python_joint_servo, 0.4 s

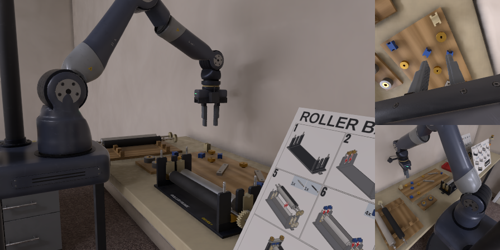R joints -5 45 74 0 61 -73, 575 45 135, -1 -1 -100, 98 -20 -1, 31. Torso joints 496. Base. Camera -94 -979 337, 48 86 -17, 87 -49 0
arm.servo_j([-0.088, 0.793, 1.286, -0.005, 1.071, -1.280])
arm.gripper.move(0.031)
torso.move(0.496)
base.move(0.000, 0.000, 0.000)

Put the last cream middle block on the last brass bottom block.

arm.servo_j([-0.185, 0.943, 1.161, 0.000, 1.046, -1.357])
